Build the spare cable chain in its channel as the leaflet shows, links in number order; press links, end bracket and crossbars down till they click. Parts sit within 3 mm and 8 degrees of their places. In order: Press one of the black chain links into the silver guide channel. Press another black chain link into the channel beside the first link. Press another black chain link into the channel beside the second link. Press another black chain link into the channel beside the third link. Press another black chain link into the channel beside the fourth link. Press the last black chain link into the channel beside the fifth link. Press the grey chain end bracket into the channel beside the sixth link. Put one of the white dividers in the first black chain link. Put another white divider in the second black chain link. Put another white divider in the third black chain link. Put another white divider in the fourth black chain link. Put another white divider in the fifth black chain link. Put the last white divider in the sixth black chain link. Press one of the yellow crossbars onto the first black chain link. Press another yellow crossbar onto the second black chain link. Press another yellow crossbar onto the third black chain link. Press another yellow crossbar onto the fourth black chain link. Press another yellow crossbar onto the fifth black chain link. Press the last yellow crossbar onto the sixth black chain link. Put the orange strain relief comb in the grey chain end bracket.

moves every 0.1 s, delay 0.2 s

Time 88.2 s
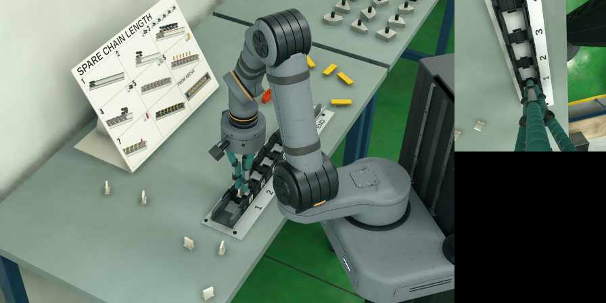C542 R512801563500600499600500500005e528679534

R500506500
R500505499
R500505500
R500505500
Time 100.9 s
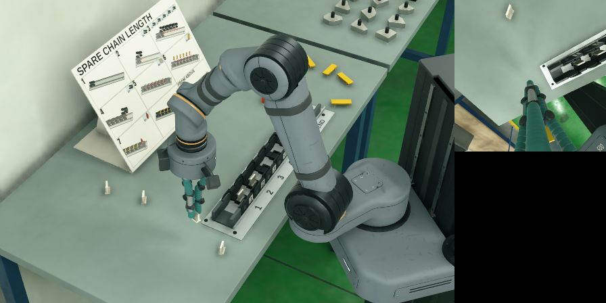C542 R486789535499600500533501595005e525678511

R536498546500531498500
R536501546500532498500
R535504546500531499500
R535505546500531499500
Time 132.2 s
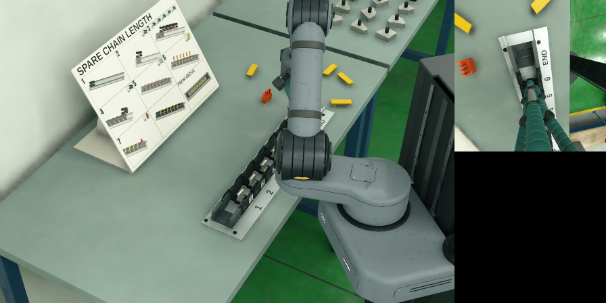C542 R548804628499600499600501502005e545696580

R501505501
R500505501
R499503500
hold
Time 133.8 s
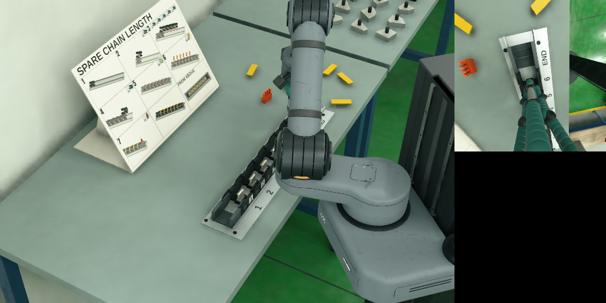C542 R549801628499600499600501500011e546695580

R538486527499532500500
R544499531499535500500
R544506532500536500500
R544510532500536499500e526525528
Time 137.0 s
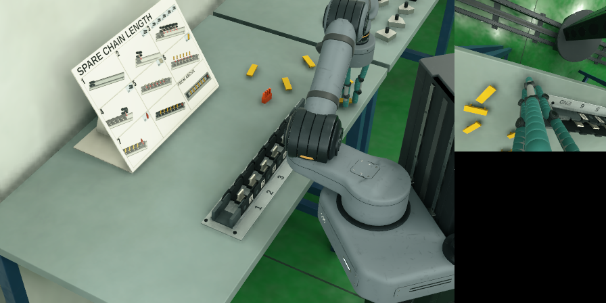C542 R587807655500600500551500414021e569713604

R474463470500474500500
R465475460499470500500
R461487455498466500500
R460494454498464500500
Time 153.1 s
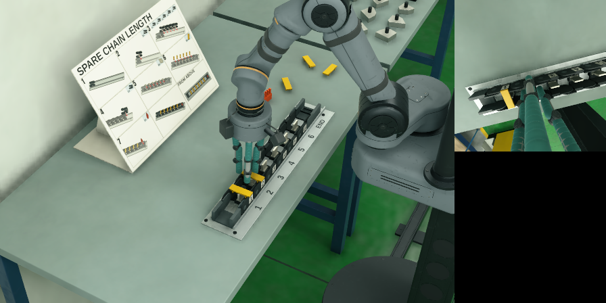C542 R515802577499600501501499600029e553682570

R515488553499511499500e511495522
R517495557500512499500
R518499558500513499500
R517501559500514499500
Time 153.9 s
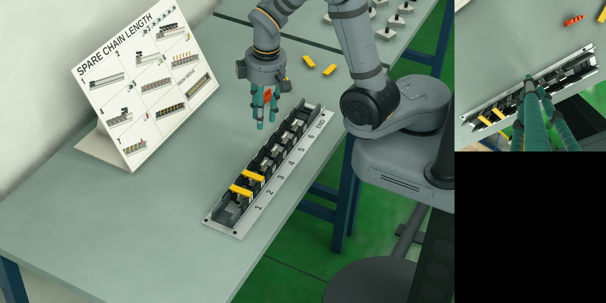C542 R527793617499600500532500595034e560678590

R516504557501515499500
R517504557501515500500
R517504557501514500500
R517505557501513499500
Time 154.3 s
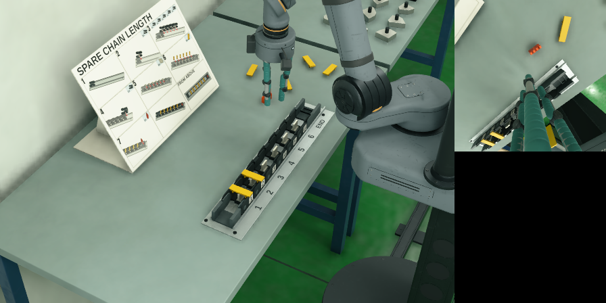C542 R534794643500600500554500584034e559681607

R516507556501512499500
R515507552500511500500
R512508541501508500500e503514529
R508508528501505500500
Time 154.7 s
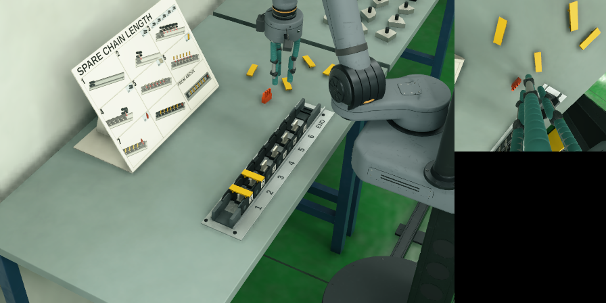C542 R541797668501600499570500571034e560686627

R503505514
R501502506501501501500
hold
R500500500501500500500
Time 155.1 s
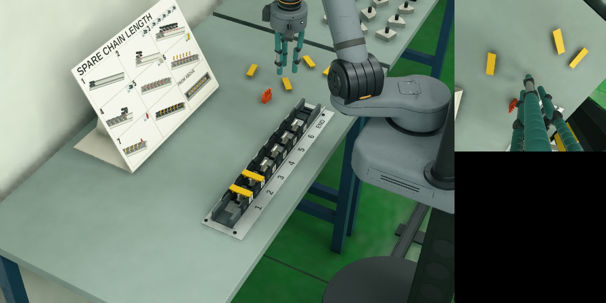C542 R545800681501600499576500565034e561691638

hold
hold
R500515499
R500527498501499501500
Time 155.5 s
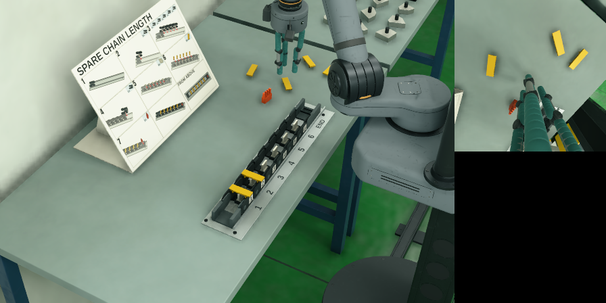C542 R545800682501600500576500564034e561691637

R500525498
R500514499500500500478
R500506500500500500500
hold
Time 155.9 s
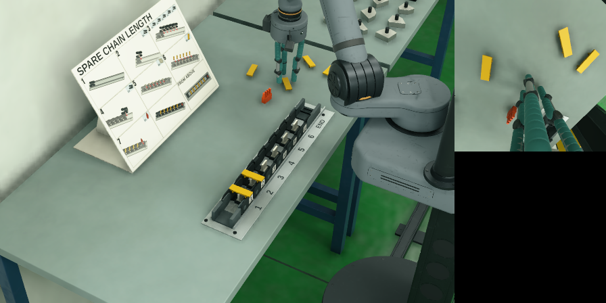C542 R545808681500600500576500565034e560694640

hold
hold
hold
hold
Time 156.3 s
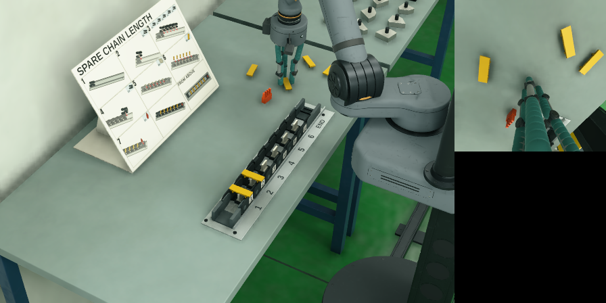C542 R545810681500600500576500565022e559695641

hold
R500497500
R500486500
R499474497500498500500
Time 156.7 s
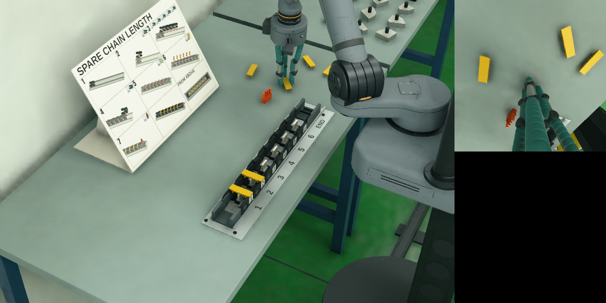C542 R545810681500600500576500565021e559695641

R496464484500494500500
R493460469499490500500
R489469455499487499500
R486483446499486499500
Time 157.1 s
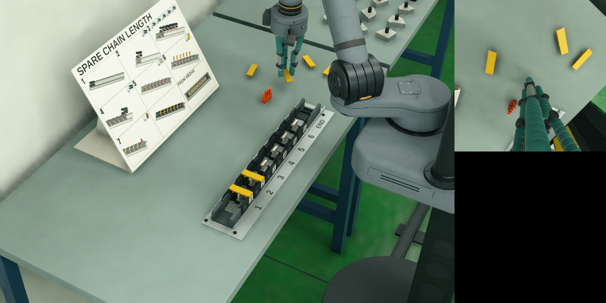C542 R544799679499600501573500568021e561689634

R485494441499484499500
R485499440499483499500
R485502440499483499500
R485504441499483500500
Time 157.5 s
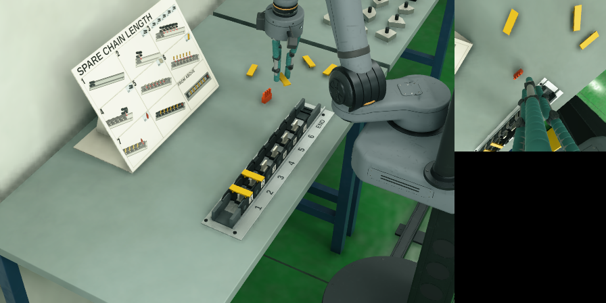C542 R539790656500600501557499582021e562681614

R485506441499482500500
R485506441499482500500
R485507441499483500500
R485508441499485500500e497502468
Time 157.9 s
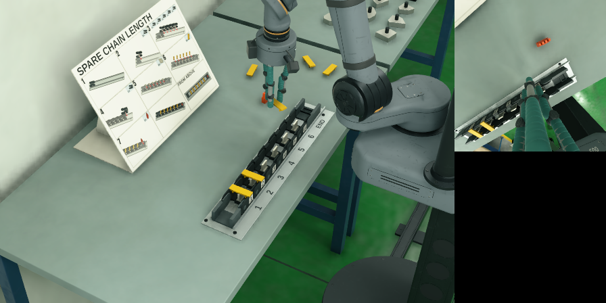C542 R532792630500600501533499595021e562678598

R485509442499486500500e495504469
R486509445499487500500
R489509457499490500500
R492508471499494500500
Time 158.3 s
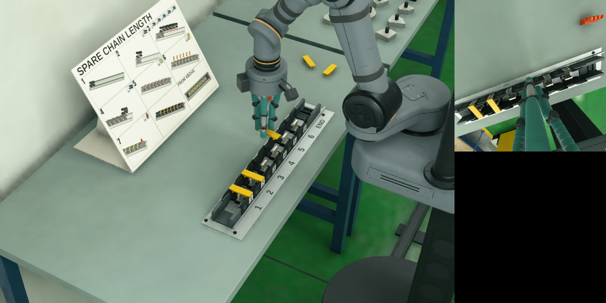C542 R526795604501600501509499600021e560678583

R496505485
R498502494499499501500
R500501498
hold
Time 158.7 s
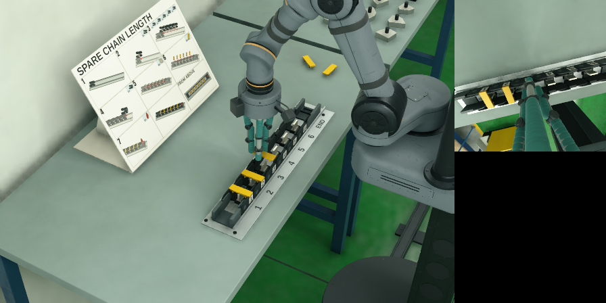C542 R522799590501600501499499600021e557680577

hold
hold
R500503500501500501500
R500506500502501502500
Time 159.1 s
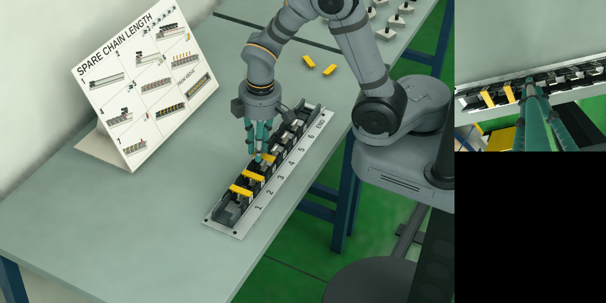C542 R522799589500600500498500600021e558680577

R501507500
R501507500
R500508500
R500509500
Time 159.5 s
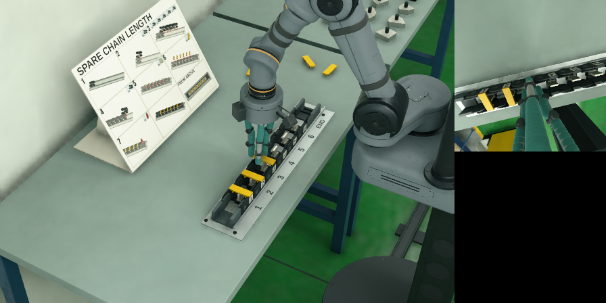C542 R522801590499600502499498600021e557680576

R500508500
R500511500
hold
hold
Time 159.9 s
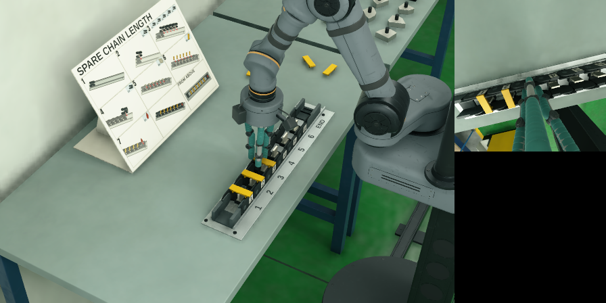C542 R522803589498600501499499600021e555681577

R500507500
R500504500500499500510
R500503500500499500508
hold
hold
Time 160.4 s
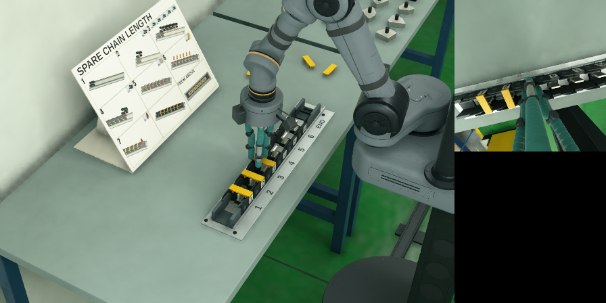C542 R522803589499600501499499600022e555681577

hold
hold
hold
R500487500500501500500
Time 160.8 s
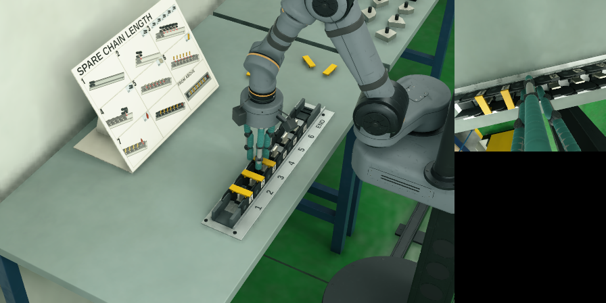C542 R522804589499600501498499600029e555682577

R500475504500502500505
R501473522500507500500
R501478542500513500500
R500487556499517500500
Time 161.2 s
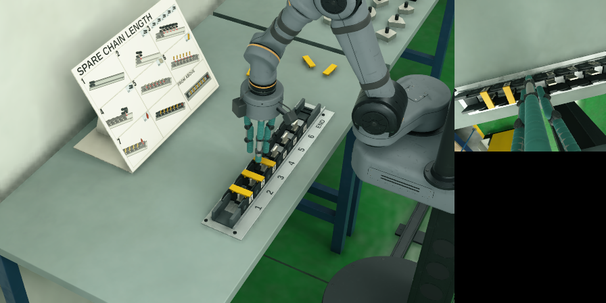C542 R522797591498600501501499600031e559679576

R500495560499520499500
R500499560500522499500
R501501560500523500500
R501502560500524500500
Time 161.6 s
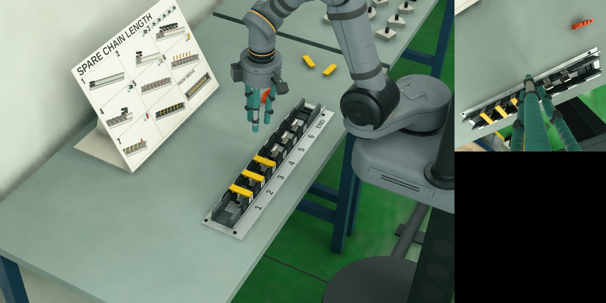C542 R522792615499600501528500596034e559678587

R501502561501525500500
R500503559501525500500
R501503559500525500500
R501504559500525500500e494517539
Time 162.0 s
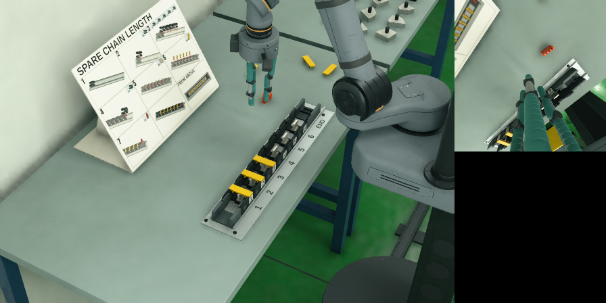C542 R523793641500600501561500579034e555682605

R500505560501524501500
R500505559501523501500
R501505559501522500500
R501506558501520500500
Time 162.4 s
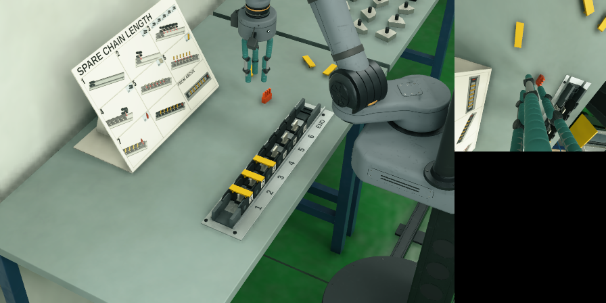C542 R523795668500600500586500551034e551689624

R500507556501517501500
R500508544501513501500
R500508529501508501500
R499505514501504501500
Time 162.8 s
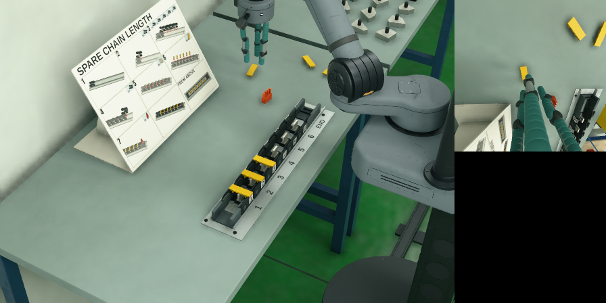C542 R523798692501600499597499524034e549699644

R499502505
hold
R499500501
hold
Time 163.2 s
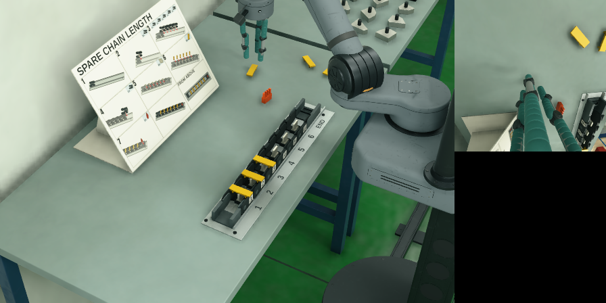C542 R523800698501600500598499518034e549704651

hold
R500508499
R500515498
R499518499
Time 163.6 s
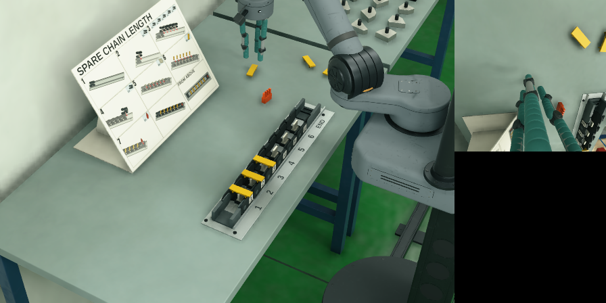C542 R523800698500600500598500518034e549704651

R499517499
R500515499
R500511500500500501478
R500506500
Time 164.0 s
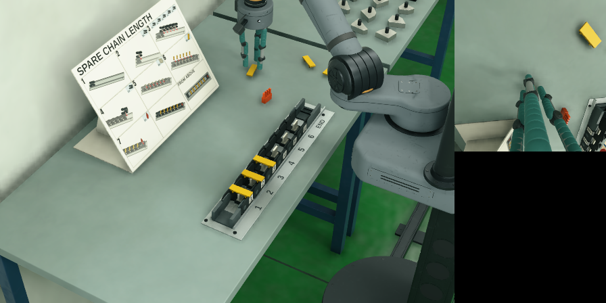C542 R523808698501600500598499519034e548707652

R500502500
hold
hold
hold
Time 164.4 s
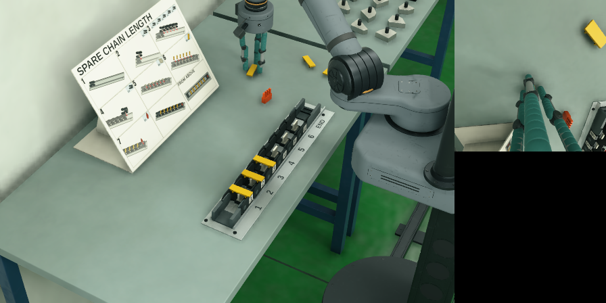C542 R523810698500600500598500519034e548708652

hold
hold
hold
hold
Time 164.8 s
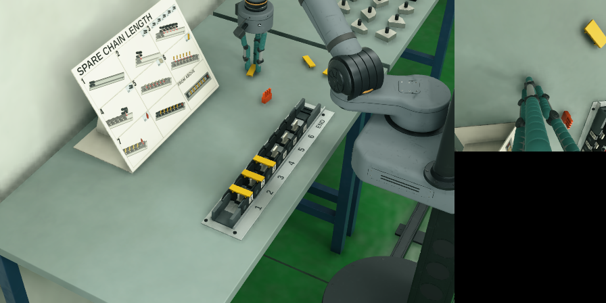C542 R522810698500600500598500518022e548708652

R500498500
R500486500500499500500
R500473497500497500500
R501463484500490499500
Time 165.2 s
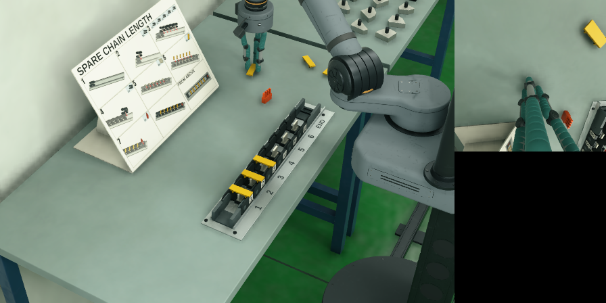C542 R522809698500600500598500519021e548708652

R503460468500484499500
R503469452500480499500
R504482442499477499500
R504493439499475499500
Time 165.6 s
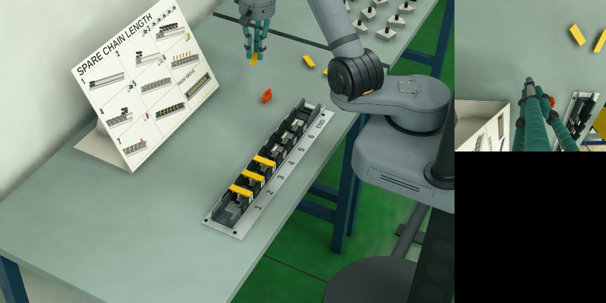C542 R523793688499600501593500536021e551697643

R504499438499473499500
R505502437499472498500e505487455
R505504437499472498500
R504506437499472499500
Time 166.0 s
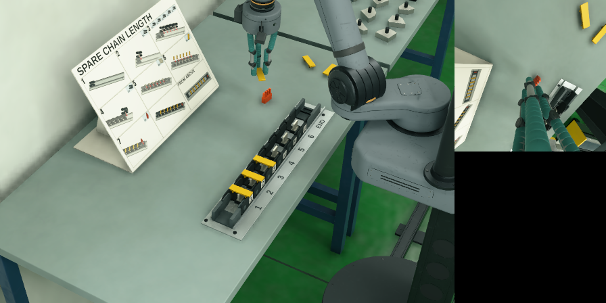C542 R525790662499600501573500569021e554686623

R504507438499472499500
R505507439499473499500
R504507439499475499500
R504508439499477499500
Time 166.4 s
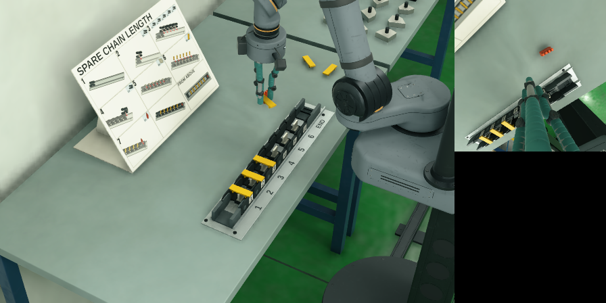C542 R527793635500600501538499593021e558681603

R504509442499480499500
R503510455499485500500
R502509469499491500500
R501506484499495500500
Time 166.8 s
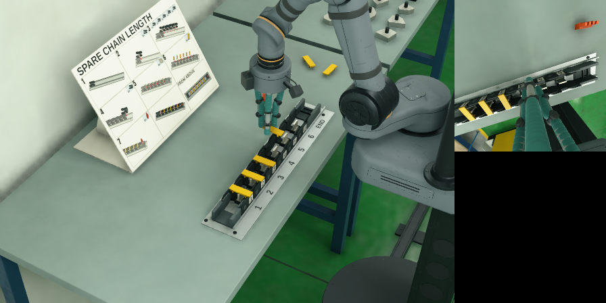C542 R529796609500600501505499600021e561678588

R500502494
R500500498
hold
hold
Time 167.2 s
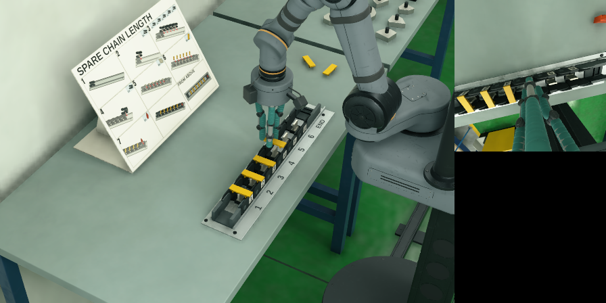C542 R530799603500600500498500600021e561678584

hold
R501504501500501501500
R501508501
R501508500501501501500
R500507499
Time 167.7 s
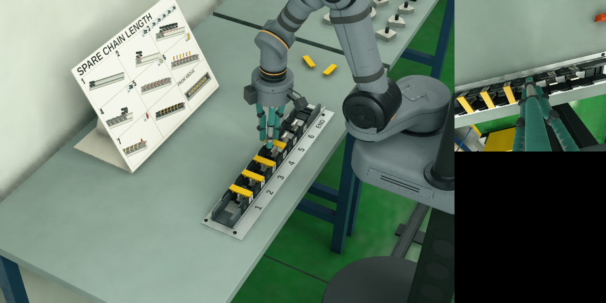C542 R530800603499600500499500600021e561678584

R500508499
R500509500
R500510500
R500512500
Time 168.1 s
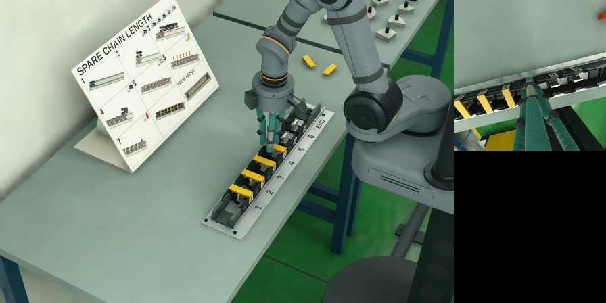C542 R530803602499600501500499600021e559679585

R500511500
hold
R500507500
R500503500500500500510
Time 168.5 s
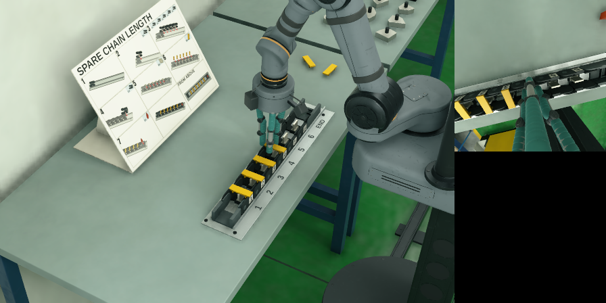C542 R530803602499600501500499600021e557680586

R500503500500500500508
hold
hold
hold
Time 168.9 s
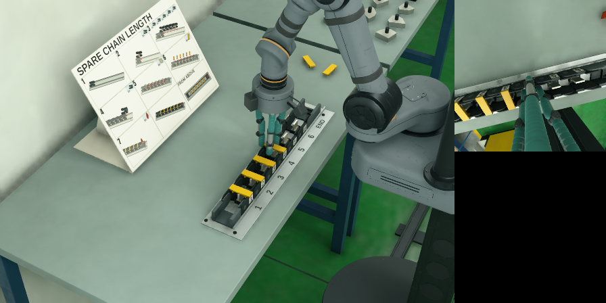C542 R530804602499600501500499600029e557680586

hold
hold
R501487501500501500500
R503475505500503500505
R511473521500510500500
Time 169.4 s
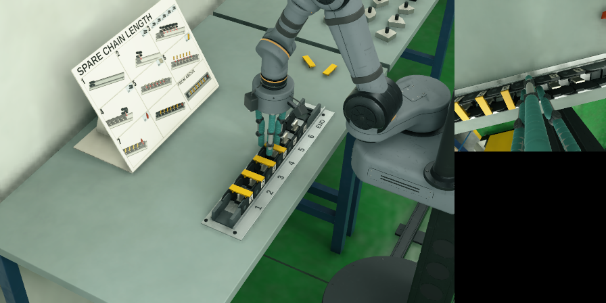C542 R530804602499600501500499600029e557680586

R520478538499517500500
R525486549499521500500
R528493553499524499500
R529498553500526499500
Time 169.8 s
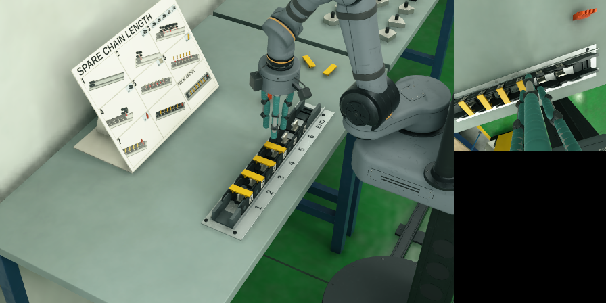C542 R534794611498600501514499599034e566676586

R529501553500528499500
R529502552500529499500
R529503553500530499500
R529503553501530499500e503509536
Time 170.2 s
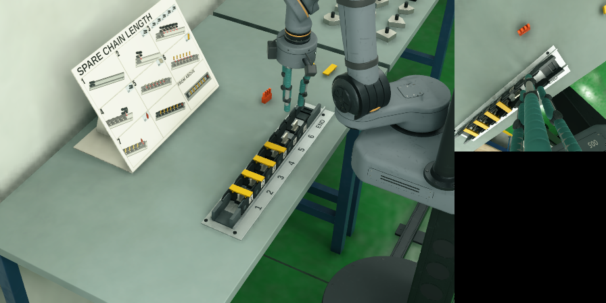C542 R547792634499600500551501586034e568676599

R528504552501530499500
R528504550501529499500
R528505552501528499500
R528506553500527499500
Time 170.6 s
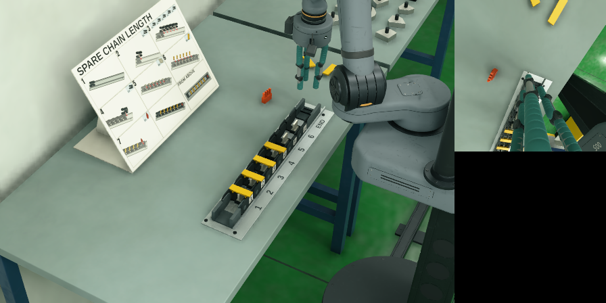C542 R559793657499600500584501555034e570679616

R528506552500526500500
R528506551501523500500
R527507548501520500500
R520509537501515500500
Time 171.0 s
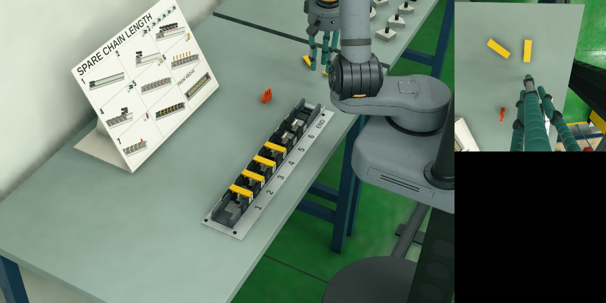C542 R571796680500600498599500515034e574685636

R513509525502510500500
R506505513502505500500
R502502506
hold
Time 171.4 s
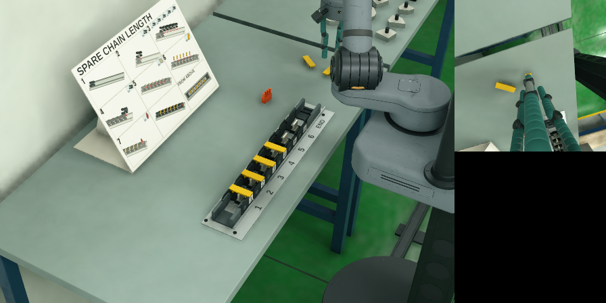C542 R581800697500600498600500491034e579691650

hold
hold
R500514498
R500527497501500500500
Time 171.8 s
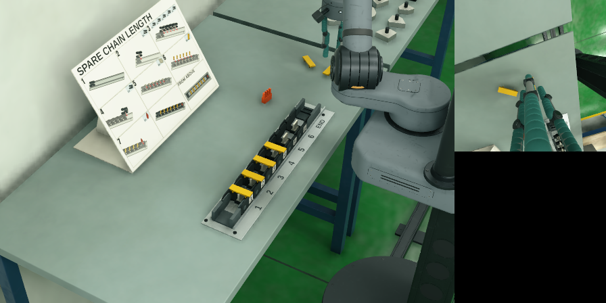C542 R581800699500600499599500490034e580692651

R500524498
R500513499501500500478
R500506499
hold
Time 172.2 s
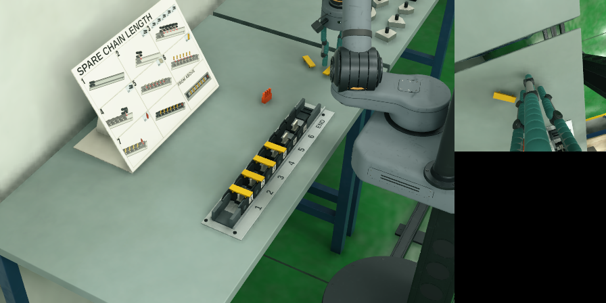C542 R581808698500600500599500490034e580695653

hold
hold
hold
hold
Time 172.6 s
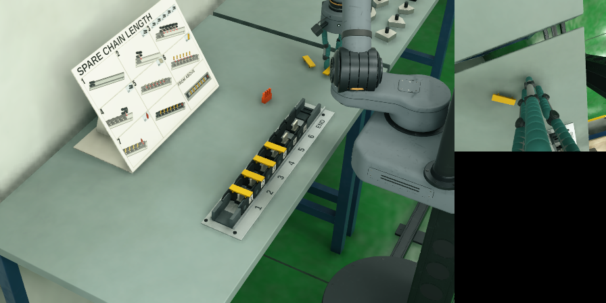C542 R581810698500600501599500490022e580696654

hold
R500498500
R500487500500499500500
R499473498500497500500
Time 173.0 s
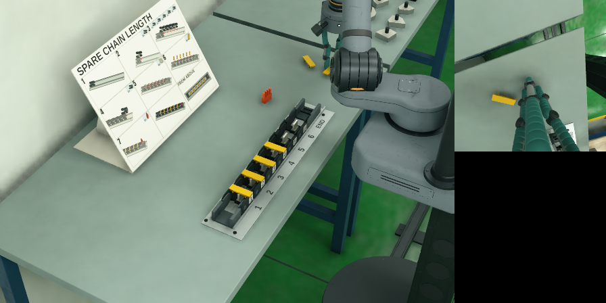C542 R581810698500600501599500490021e580696654

R493463487499489500500
R486460474499481499500
R478469461499476499500
R473482451499473499500
